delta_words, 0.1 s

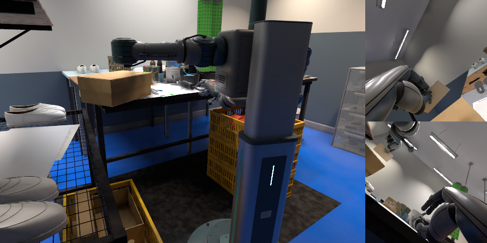R 103 249 1338, -52 37 77, -22 -93 30, 28, tips 15 26 122, 24 69 123, 6 69 123, -9 31 79, -19 32 70. L -270 63 1308, -70 59 40, 51 80 -30, 0, tips 16 -45 119, 23 -57 122, 7 -55 122, -8 -29 64, -17 -31 56. Camera 1083, 0 32 95, 100 -1 0

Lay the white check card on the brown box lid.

R left 43 down 9 near 23 ccw 3 open 1t500500500m500500500r500500500l501500500 L left 33 down 7 near 30 ccw 1t501491496i499506498m499508496r500501499l500501501
